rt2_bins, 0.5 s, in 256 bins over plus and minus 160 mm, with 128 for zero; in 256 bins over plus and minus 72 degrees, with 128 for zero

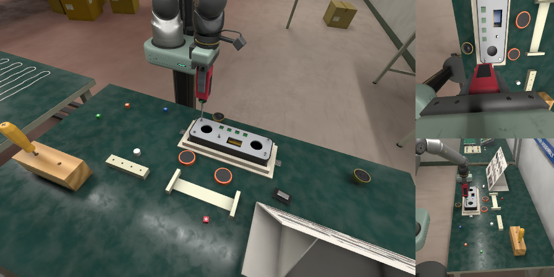R 399 319 211, 0 -1 -100, 100 4 0, 42. Base. Camera 888 486 550, -63 -18 -76, -34 94 6

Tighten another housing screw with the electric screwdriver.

0 129 150 152 128 128 128 181 128 128 128
